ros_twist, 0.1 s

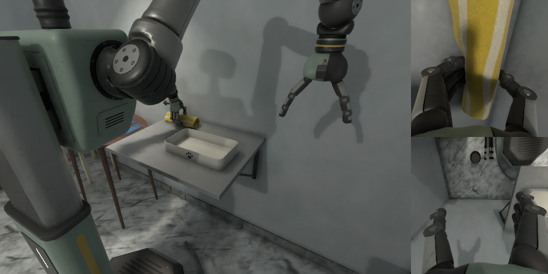R 311 -580 1144, 0 0 -100, 0 100 0, 126, tips 0 -75 145, 23 74 147, 0 74 147, -23 74 147. L 754 163 833, 34 -3 -94, 93 -9 34, 57, tips 0 42 146, 23 -33 147, 0 -33 147, -23 -33 147. Base. Camera -263 -568 1338, 78 42 -46, 47 -88 -2

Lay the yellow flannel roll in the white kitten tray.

right_twist: {linear: {x: 0.000, y: 0.000, z: 0.000}, angular: {x: 0.00, y: 0.00, z: 0.00}}
right_gripper: {position: 0.126}
right_thumb: {thumb_x: 0.000, thumb_y: 0.000, thumb_z: 0.000}
right_index: {index_x: 0.000, index_y: 0.000, index_z: 0.000}
right_middle: {middle_x: 0.000, middle_y: 0.000, middle_z: 0.000}
right_ring: {ring_x: 0.000, ring_y: 0.000, ring_z: 0.000}
left_twist: {linear: {x: 0.000, y: 0.000, z: 0.000}, angular: {x: 0.00, y: 0.00, z: 0.00}}
left_gripper: {position: 0.042}
left_thumb: {thumb_x: 0.000, thumb_y: -0.120, thumb_z: -0.020}
left_index: {index_x: 0.000, index_y: 0.050, index_z: -0.017}
left_middle: {middle_x: 0.000, middle_y: 0.058, middle_z: -0.009}
left_ring: {ring_x: 0.000, ring_y: 0.051, ring_z: -0.017}
cmd_vel: {linear: {x: 0.000, y: 0.000}, angular: {z: 0.00}}
